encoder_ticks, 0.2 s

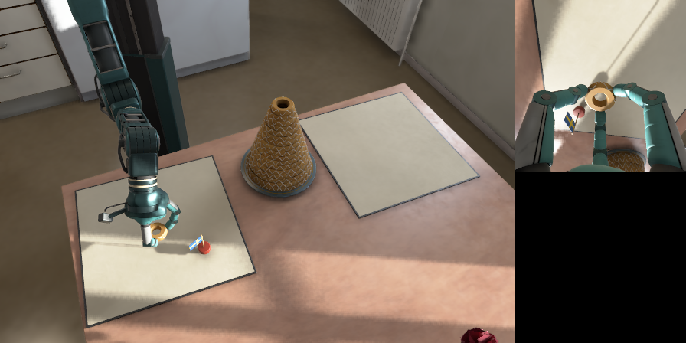R joints -32 33 82 -17 -78 -155, 549 253 96, 1 0 -100, -100 -9 -1, 45, tips 0 -31 152, 27 16 152, -26 15 152. Torso joints 782. Base. Camera 1029 549 948, -63 -7 -78, -11 99 0
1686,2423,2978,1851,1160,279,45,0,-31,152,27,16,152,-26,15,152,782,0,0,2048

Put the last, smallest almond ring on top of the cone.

1624,2417,3059,1857,1083,255,30,0,-21,148,14,8,147,-14,9,148,782,0,0,2048
